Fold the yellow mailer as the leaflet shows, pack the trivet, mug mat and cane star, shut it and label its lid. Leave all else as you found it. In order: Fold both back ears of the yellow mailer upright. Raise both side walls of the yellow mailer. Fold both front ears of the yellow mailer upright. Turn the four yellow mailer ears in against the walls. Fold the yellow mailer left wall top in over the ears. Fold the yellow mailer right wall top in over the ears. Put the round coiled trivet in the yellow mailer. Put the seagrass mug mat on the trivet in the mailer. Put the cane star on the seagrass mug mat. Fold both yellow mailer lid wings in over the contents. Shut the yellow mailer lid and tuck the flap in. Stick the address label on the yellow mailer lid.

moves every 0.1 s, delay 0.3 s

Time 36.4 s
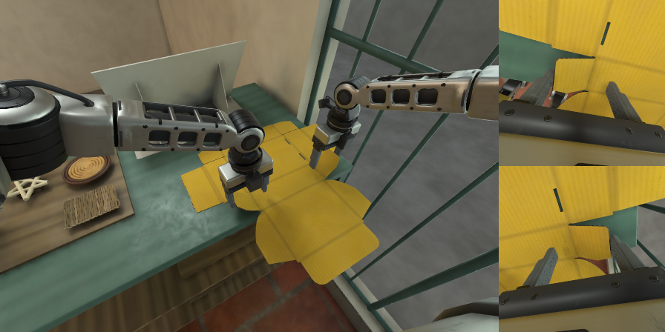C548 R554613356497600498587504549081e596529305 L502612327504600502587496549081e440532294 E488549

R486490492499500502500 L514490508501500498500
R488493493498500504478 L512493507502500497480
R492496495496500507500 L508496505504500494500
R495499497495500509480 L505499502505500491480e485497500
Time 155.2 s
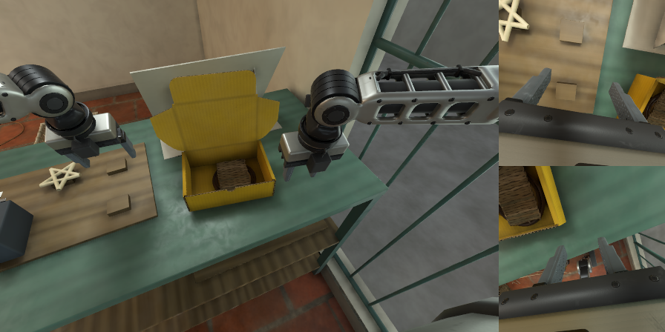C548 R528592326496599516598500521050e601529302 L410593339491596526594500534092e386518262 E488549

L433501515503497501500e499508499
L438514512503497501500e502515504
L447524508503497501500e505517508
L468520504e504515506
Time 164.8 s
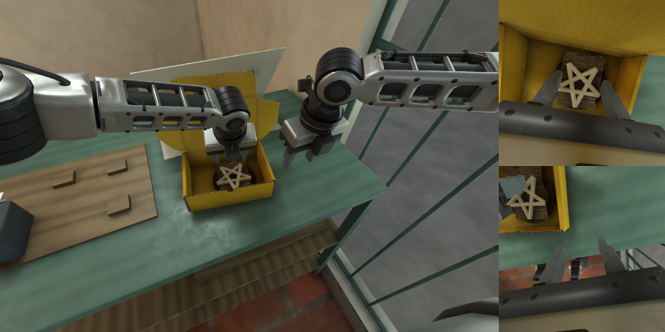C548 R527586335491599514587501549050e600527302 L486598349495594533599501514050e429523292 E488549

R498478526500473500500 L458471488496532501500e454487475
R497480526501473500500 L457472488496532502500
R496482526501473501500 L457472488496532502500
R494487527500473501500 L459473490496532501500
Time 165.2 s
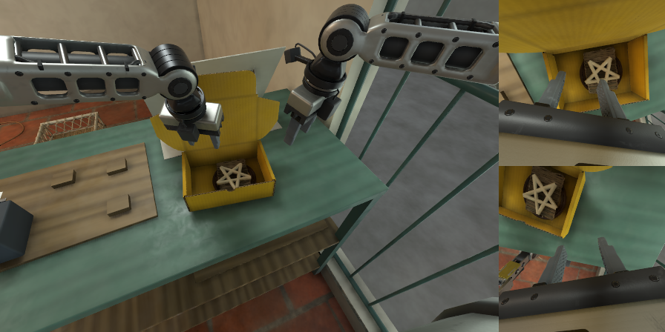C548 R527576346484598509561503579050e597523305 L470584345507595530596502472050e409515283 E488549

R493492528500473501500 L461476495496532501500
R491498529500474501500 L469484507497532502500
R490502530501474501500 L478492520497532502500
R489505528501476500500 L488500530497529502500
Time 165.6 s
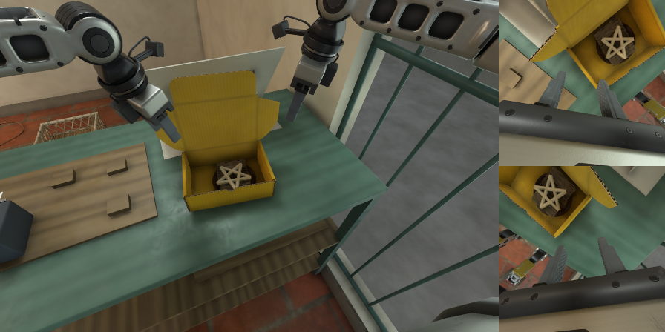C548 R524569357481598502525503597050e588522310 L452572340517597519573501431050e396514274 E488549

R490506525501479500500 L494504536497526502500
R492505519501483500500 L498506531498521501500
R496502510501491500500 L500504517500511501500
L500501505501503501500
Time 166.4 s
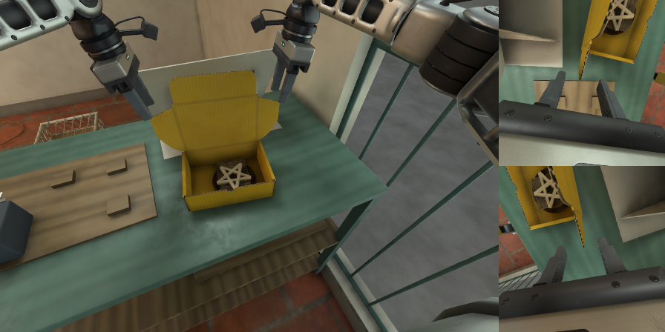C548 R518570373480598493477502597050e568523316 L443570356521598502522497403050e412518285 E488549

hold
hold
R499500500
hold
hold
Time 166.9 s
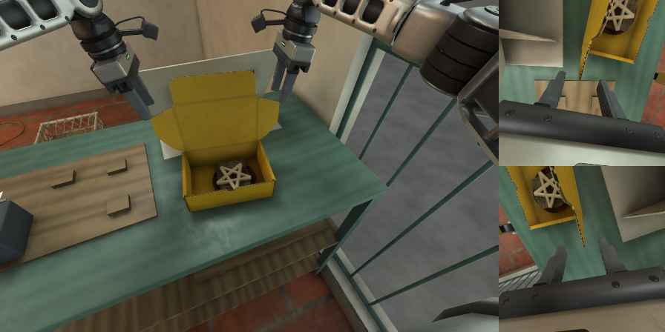C548 R518570373480598493477503597050e568523316 L443570356521598503523498403050e411518285 E488549

hold
R497510499500500500490 L504510501500500500490e503500502
R493520498 L509520502e505506503
R491525497e498510500 L511525503
R492522498500500500460e498506500 L510523502500500500460
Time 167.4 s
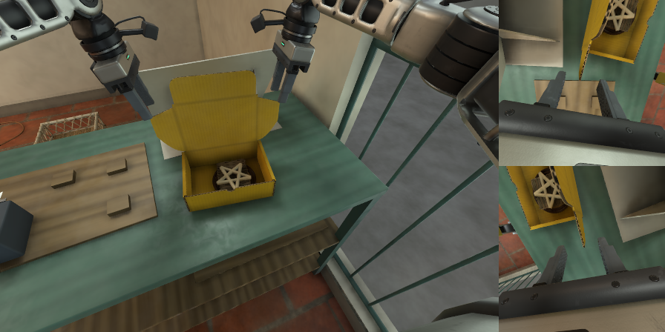C548 R518571373480598493477502597050e568524316 L443571356521598503523498403046e412518285 E488549

R495514499 L506514501
hold
hold
R499503499499502500500 L501503500499498500500
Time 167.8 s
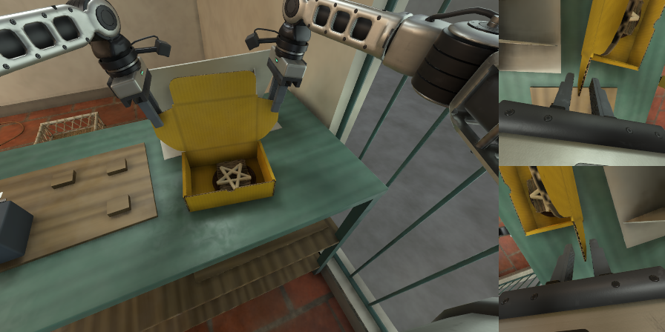C548 R515580372481598493477503597003e567526317 L447580357521598502523498403003e414522287 E488549

R499503495499513500500 L502502496499487500500
R499503491500525500500 L504502493500475500500
R499503489500531500500 L506502491500469500500
R498503489499532499500 L507502491499468500500e489490493
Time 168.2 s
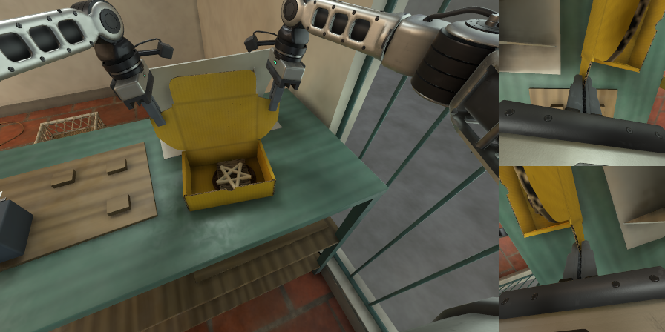C548 R515580372480598494481502598002e568526316 L447580357520598503526497403002e413521286 E488549

R496502490499533499500 L508502493499467500500
R495502491499533499500 L509502493499467500500
R494502491499533499500 L509502494499467500500
R493503492499533499500 L510502495499468500500
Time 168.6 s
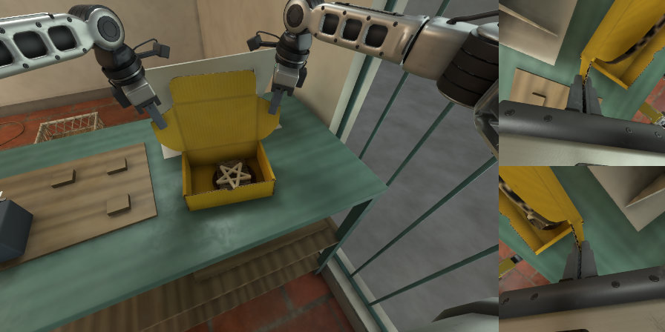C548 R515580368480598503525502597002e577526314 L449580353516598511565498424002e407518283 E488549

R493503493499533499500e498495501 L511502496500468501500e507491503
R492503493499533499500e495494502 L511502497500467501500e510490504
R491502494499533499500 L511502498499467500500e513492506
R491502495499533499500 L511502500499468500500e515494507
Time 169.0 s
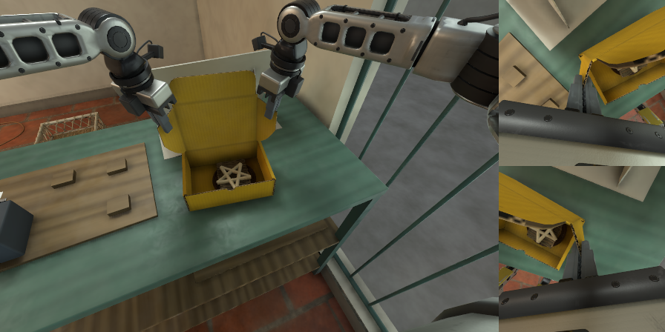C548 R512580364485598512567501574002e578524314 L453580351508598517593499463002e408515283 E488549

R491503497499532499500 L511502501500468501500e517496508
R492503497501530499500 L510503501501470501500e516497507
R497506493507520502500 L508505495508481502500e504492500
R502509488515508504500 L505508488516493503500
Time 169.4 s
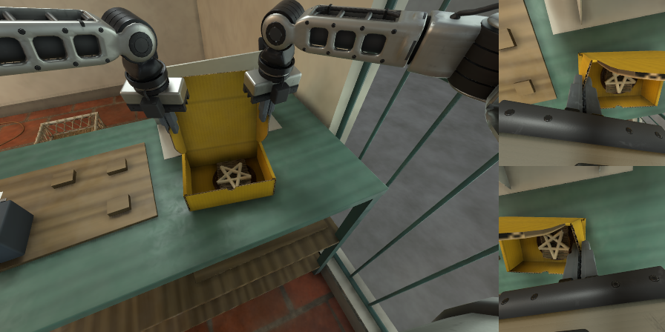C548 R509580361493598517594500535002e574523315 L457580350499598518600500510002e414512286 E488549

R505511484518502504500 L504511483519499504500
R505512484518501504500 L503512483519500504500
R504513485518501504500 L503513484519499504500
R504513485518500504500 L503514485519499504500
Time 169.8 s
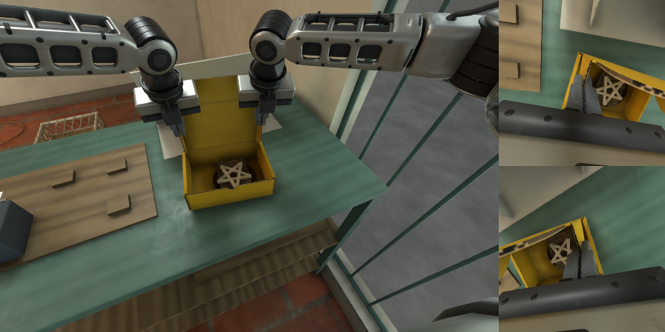C548 R508582357494594534599502513002e579523313 L460582347490594533595499532002e412508284 E488549

R504514486518500504500 L503514486518500504500
R504515488519500504500 L502515487519501505500e507513507
R505516489520497502500 L501516488519504507500e511516509
R505515491519494499522 L500516489517506508500e506523507
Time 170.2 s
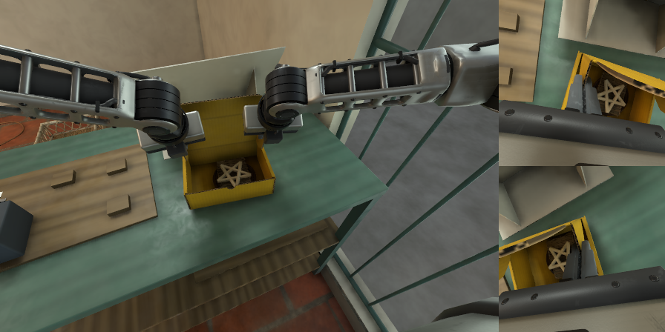C548 R509587351488579560599504514002e586529310 L462587340484579559595496531002e412509284 E488549

R503509494511495498500 L499510493510504505500e503518504
R500503498504498499500 L500504497503502502500e500508501
hold
R501498498500500500540 L500501500500500500500
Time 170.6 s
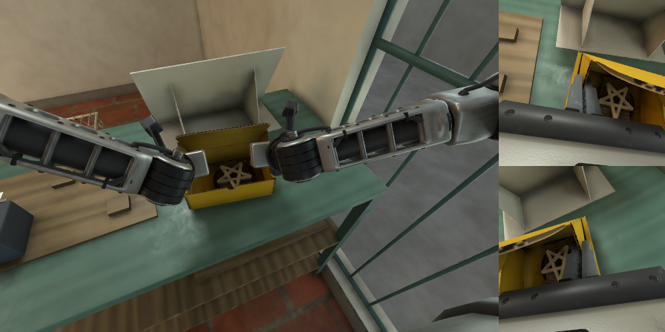C548 R511593346483560578598502521024e589536308 L462593336481559578597498524002e415517287 E488549

R506485485500498500540
R510475473502494498534e519486492
R509479481508484495500e526485486
R505489496513474492500e533488479
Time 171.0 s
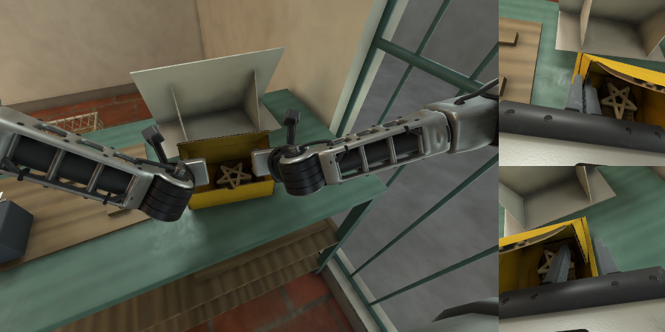C548 R512592345482558579598501522064e591536308 L462593335482559579597499523002e415517287 E488549

R504495505515468491500e537489472
R505496507515466490500
R505496508515467490500
R505497507515467490500
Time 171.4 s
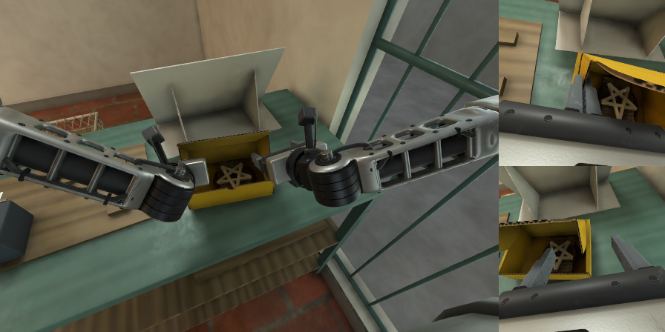C548 R515585339464550579587489547088e603530299 L462593335482558579597499523002e414517287 E488549

R503500506515467490500
R502502505515467491500
R500505503512472492500
R499507502509478493500
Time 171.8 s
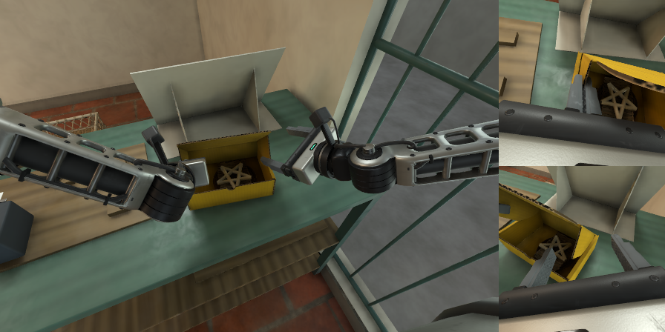C548 R517584343435541564553463577088e614528288 L462593335482559579597499523002e415518287 E488549

R498506502509480494500
R498508503510477493500
R497510503513472492500
R497507503511477494500
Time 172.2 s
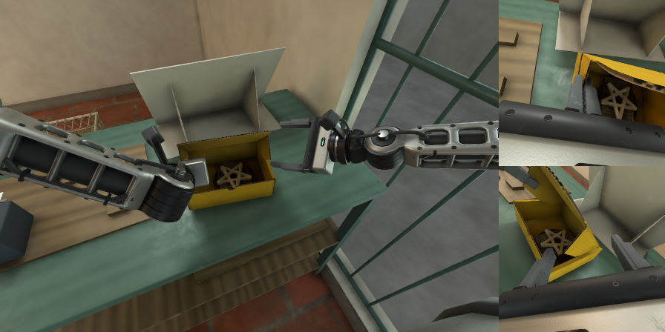C548 R516586344419540542516445582088e616535284 L462593335482559579597499523002e415518287 E488549

R498503501505489498500
hold
hold
hold
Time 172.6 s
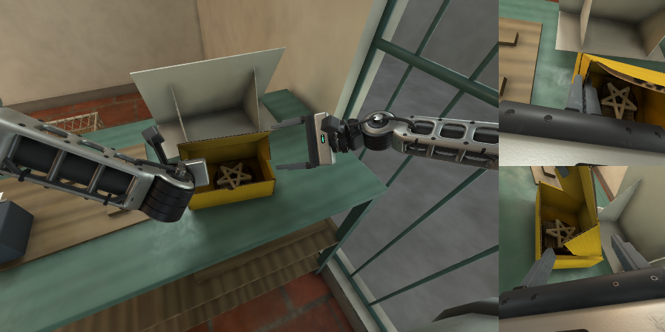C548 R516589345412543521484433572088e613543286 L462593335481559579597499523002e415518287 E488549

hold
R491504503
R482509506
R478511506
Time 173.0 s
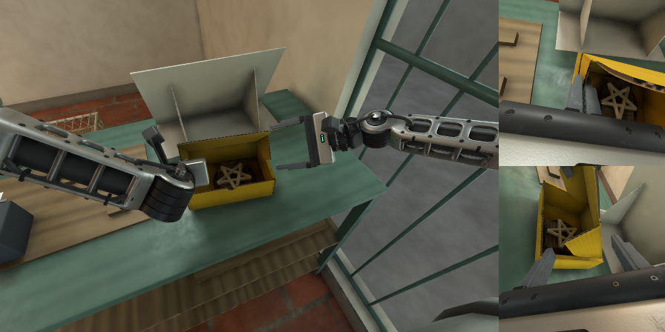C548 R516589345412543520484433572088e613543286 L462593335481559579597499523002e415518287 E488549

R480510506500500499460
R487506503500500499460
R495502502500500500460
R500501499500500500460
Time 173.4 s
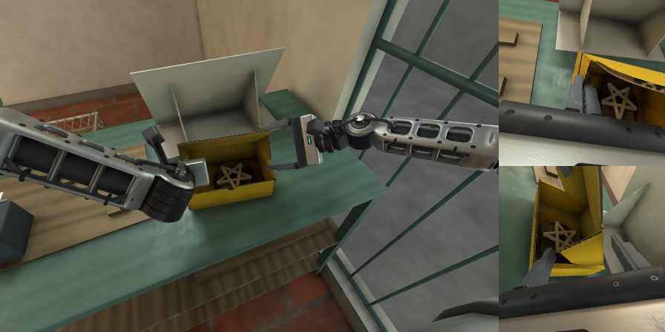C548 R507593347412543520483433572088e607546292 L462593335481559579597499523002e415518287 E488549

R500501499500500500490 L500500500500500499522
R500501499500500500490
R500501500500500500490
hold
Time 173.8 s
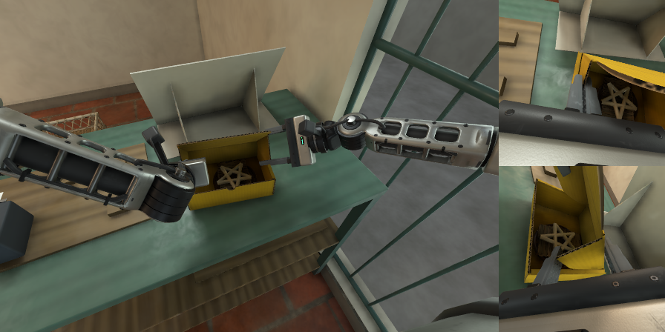C548 R506593348412543520484433572061e607546292 L462593335482559579597499523011e414518287 E488549

L500497498500500501500
L499482487499503502500e485496492
L497466479498508505500
L487460490497516509500
L480461507496522513500e464462465
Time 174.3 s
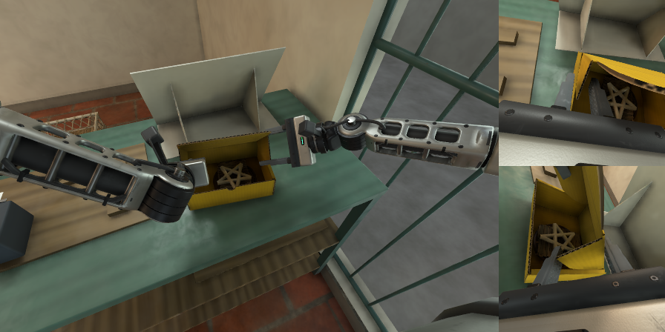C548 R506593348412543521484433572061e607546292 L462592334482559579597500523024e412517285 E488549

L476463516495525515500e459474458
L480463517494527516506e465479458
L495462516495527516500
L514464514495527516515
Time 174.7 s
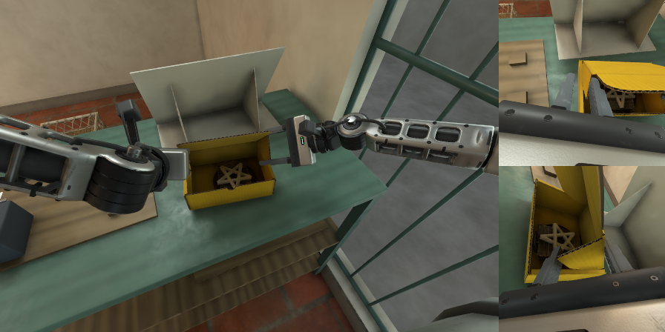C548 R506593348412543520484433572061e607546292 L456576332493561579599514497024e397504272 E488549

L531474511495526516500e520470502
L541484509495526515500e529476512
L548495507495527515500e537479519
L551500506495527516500
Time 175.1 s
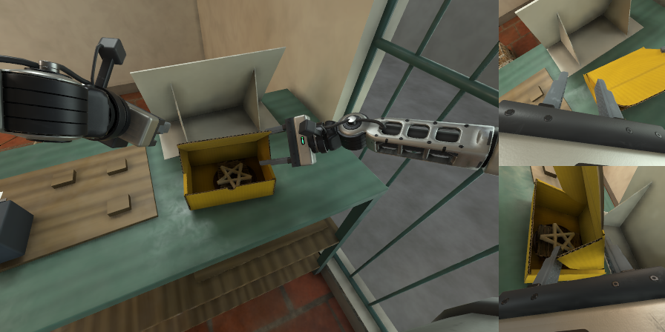C548 R506593348412543520484433572061e607546292 L457560339509567573584534458045e397491265 E488549

L552504504495526516500
L552504504495526515500
L551504505495526515500
L547503504495525515500
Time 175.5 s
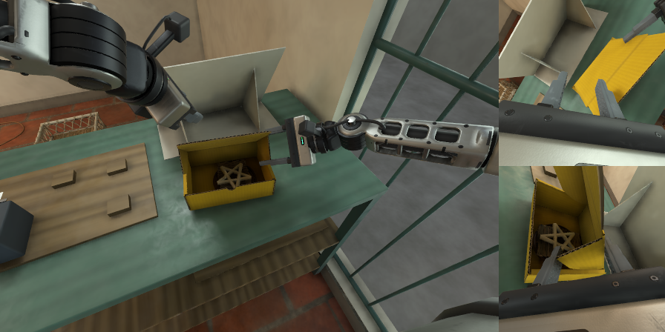C548 R506593348412543520484433572061e607546292 L477558341520576562552545428045e415484273 E488549

L530502502497516509500
L511501500499506503500
hold
hold
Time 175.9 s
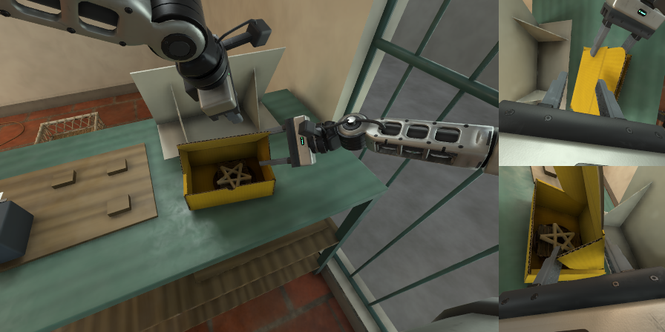C548 R506593348412543520484433572061e606546292 L498560343523585548513546412045e429487281 E488549

hold
hold
L500508498500500500505
L501515495e504501501
L503520490e506500501
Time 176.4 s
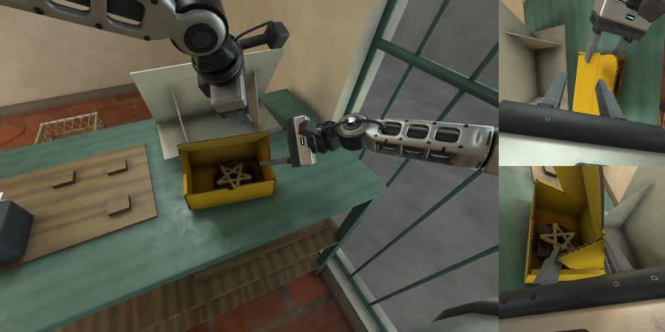C548 R506593348412543520484433572061e607546292 L499560343523585548511546412045e429487282 E488549

L503520487e506500501
L503523488e506503503
L501526493e506507506
L500529499e506512508
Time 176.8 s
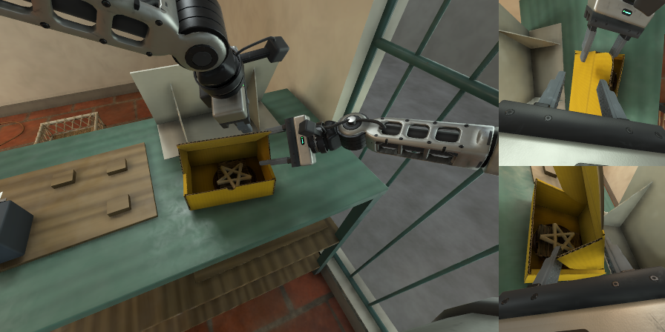C548 R506593348412543520484432572061e607546292 L500566340523585548511547412050e431487282 E488549

L498529505e506515509
L497525510e504516509
L496519513501500500493e504514508
L496515513
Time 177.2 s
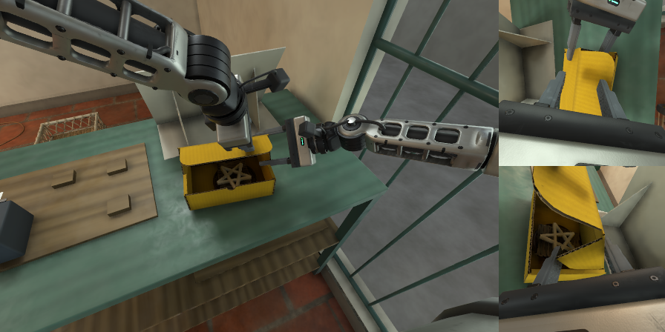C548 R506593348412543521484432572061e607546292 L501576338523585547511546412051e433491285 E488549

L496512514501500501490
L496509514
L496508513500500501480e497514505
L496506512
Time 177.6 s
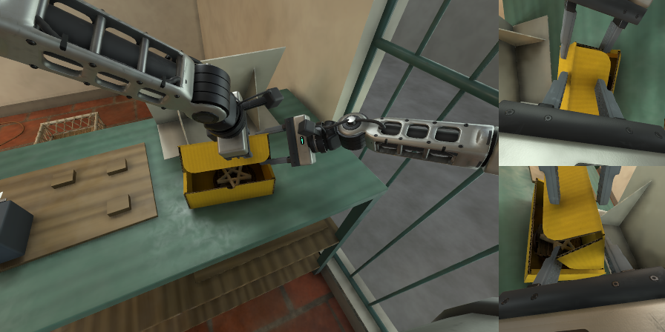C548 R506593349412543522484433572061e607546293 L500583341524585548511546412038e434496287 E488549

L496509508
L496508507
L497506505
R500500498
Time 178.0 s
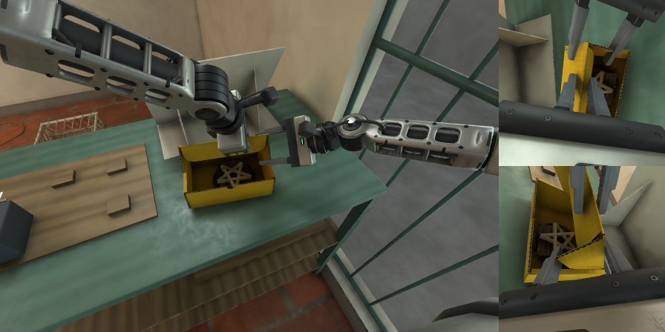C548 R506593349412543522485432572061e607546293 L499584346524585548511546412019e433500289 E488549

hold
hold
R500500500500500500500
L498503502
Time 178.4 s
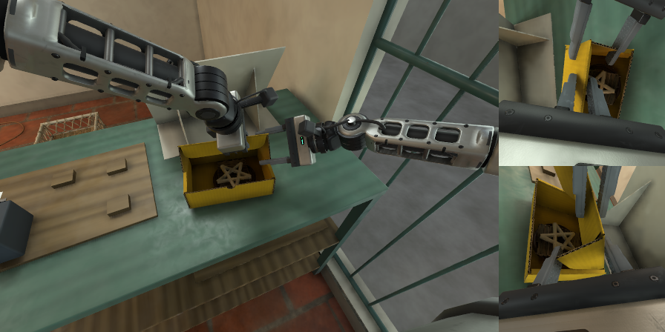C548 R506593348412543522485432572061e607546292 L498585347523585548511546412018e433500289 E488549

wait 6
R500500500500500500524 L499501501
R502500500
R511496499499499499500 L500500501
R521491497
R526487496 L500500500
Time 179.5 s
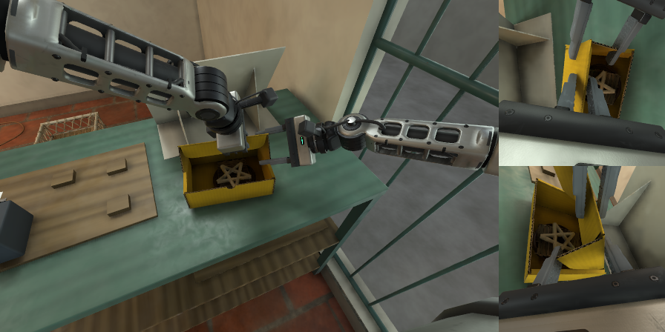C548 R506593348412543522485432572075e607546292 L498585347523585548511546412018e433500289 E488549

R525487495499500499460 L500501499501500500500
R512489497497502495460 L500506496506500501500e500503501
R497492500494504491460 L501511492511500503500e498510503
R490495502493505489460 L502514491514500503500
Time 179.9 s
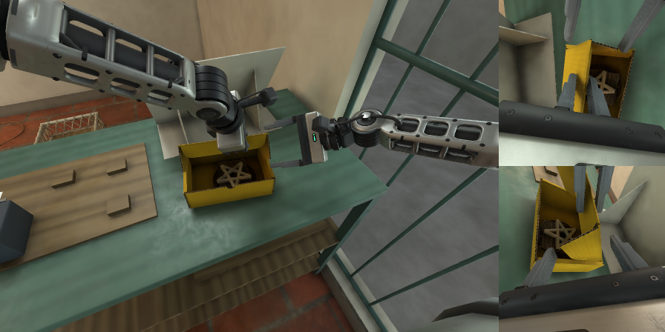C548 R515589347413544521484433573085e613542287 L498585347523585548511547412019e433500289 E488549

R490497503492505489460 L502514492514500503500
R492499502492505489487 L502515492514500503500
R492502501492505488500 L502515493514500503500
R493507500492505488500 L501516494514500503500
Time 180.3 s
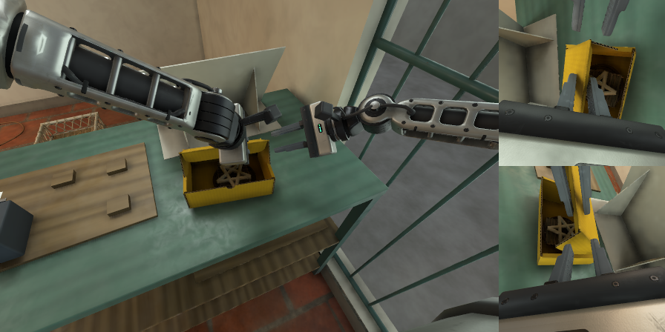C548 R515586347420557521480442579000e611533292 L499589344520577561509561421019e433505290 E488549

R494510499492505488500 L501516495514500503500
R495513499492505488500 L502516495514500503500e508530505
R494514499492506488500 L502515496513501503500e504535503
R495514498493506488500 L501510497509501502500
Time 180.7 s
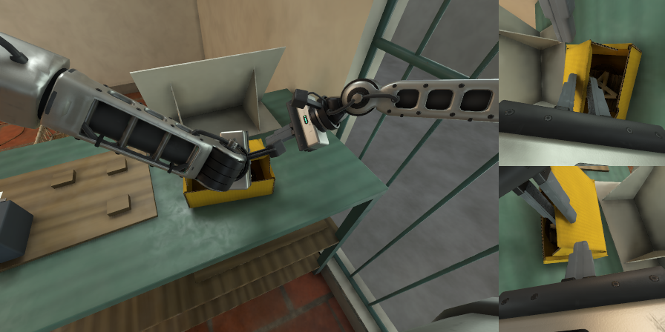C548 R511588347433572519477455586000e605527299 L499595341516563576506576436019e435516293 E488549

R495514497493505488500
R495512498493505489500
R495513497493504490500 L500501501499500500521
R497508498496503494500 L501501502500500500500
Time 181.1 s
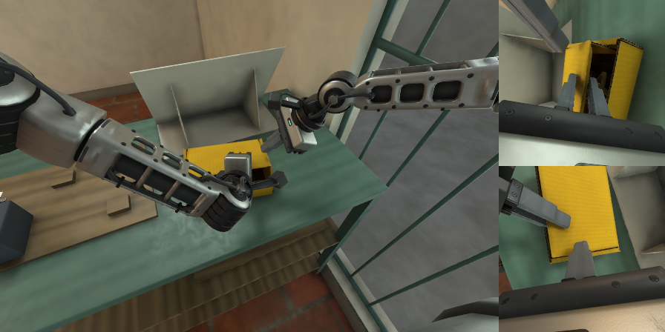C548 R509593346448584516477469592000e596523305 L500599339515550585503586449019e436525293 E488549

R499503499498501498500 L503501503e498507500
Re498498501 L504498496502501500500e494511499
L504495487e495508499
L505492479
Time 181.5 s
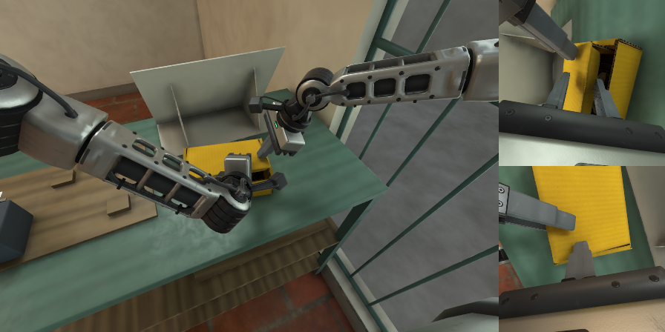C548 R508597346459591512479478595000e591523308 L500600340515551585503586448040e436526294 E488549

R500504498 L506493474
R500508497 L507492470
R501512497 L506491470
R501514497 L504490479e505496501
